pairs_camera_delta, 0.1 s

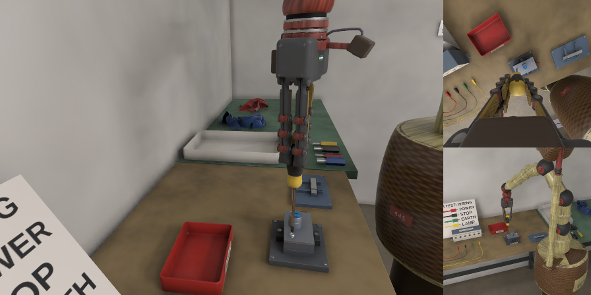R 131 3 475, 4 93 37, 59 -32 74, 31. Camera 412, -4 -93 -36

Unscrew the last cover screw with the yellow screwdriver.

position x=+0 y=+1 z=-2 rotation rx=+1.3 ry=+27.5 rz=+10.6 grip=-31
